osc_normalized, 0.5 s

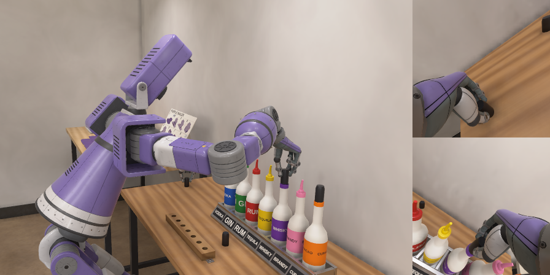R 530 -304 308, 0 0 -100, 100 -2 0, 18, tips 16 28 125, 24 61 126, 6 61 125, -10 43 56. L 512 482 39, 0 -1 -100, -100 0 0, 22, tips 14 -25 124, 24 -61 126, 6 -64 125, -10 -40 66. Base. Camera -275 -1292 703, 44 87 -22, 89 -45 2

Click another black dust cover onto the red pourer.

[0.001, 0.000, -0.113, 0.000, 0.000, 0.000, 0.95, -0.003, 0.025, -0.018, -0.004, -0.016, -0.010, -0.003, -0.009, -0.006, 0.000, 0.000, 0.000, 0.000, 0.000, 0.000, 0.000, 0.000, 0.000, 0.87, 0.006, -0.054, -0.017, -0.005, 0.006, -0.004, 0.000, 0.028, -0.010, 0.000, 0.003, -0.007, 0.000, 0.000, 0.000]
